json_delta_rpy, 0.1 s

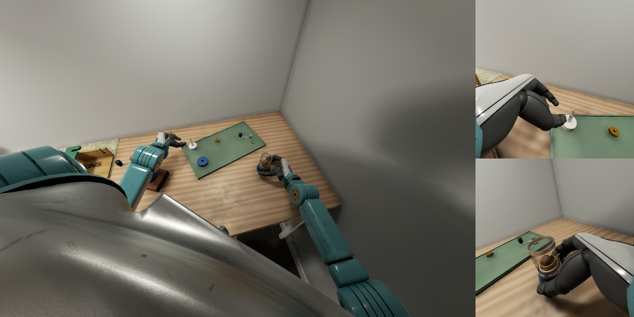R 490 126 25, 0 82 -58, 100 0 0, 66, tips 16 6 125, 22 87 126, 4 87 125. L 376 484 95, 72 -15 -68, -20 -98 0, 12, tips 15 -28 124, 15 -66 125, 6 -44 74. Base. Head 30 54. Camera 99 37 605, 51 30 -81, 51 -86 0

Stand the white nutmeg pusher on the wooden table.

{"left": {"position": {"x": 0.9, "y": 0.2, "z": -1.5}, "rotation": {"roll": -0.2, "pitch": -0.1, "yaw": 0.4}, "grip": 0.12}}
